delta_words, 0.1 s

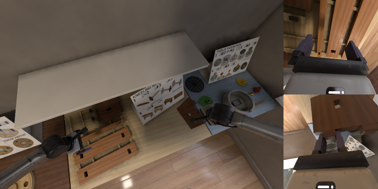R 362 631 152, 16 97 21, -46 -11 88, 30. L -328 698 19, 30 94 16, 45 0 -89, 94. Base. Head -5 66. Camera 890, 0 91 41, 100 0 0

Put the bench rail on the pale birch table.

R right 5 down 7 away 1 tipaway 1 cw 1 tipright 1 close 10 L left 3 down 11 away 5 close 39 B500500500
